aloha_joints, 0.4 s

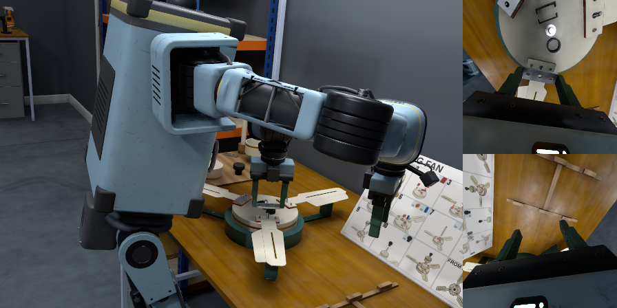R joints 103 73 -107 115 -96 77 -88, 381 -379 205, 0 0 -100, -76 -65 0, 74. L joints 73 1 -93 105 62 -92 -7, 262 -79 127, -1 -1 -100, 94 -34 0, 63. Torso joints 506. Base. Camera -259 -1112 668, 34 88 -34, 94 -34 6
[1.269, 0.021, -1.630, 1.824, 1.090, -1.612, -0.115, 0.58, 1.797, 1.268, -1.859, 2.013, -1.669, 1.342, -1.529, 0.67, 0.506, 0.000, 0.000, 0.000]

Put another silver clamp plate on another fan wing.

[1.264, 0.022, -1.633, 1.817, 1.084, -1.605, -0.121, 0.46, 1.797, 1.268, -1.859, 2.012, -1.669, 1.342, -1.528, 0.67, 0.506, 0.000, 0.000, 0.000]
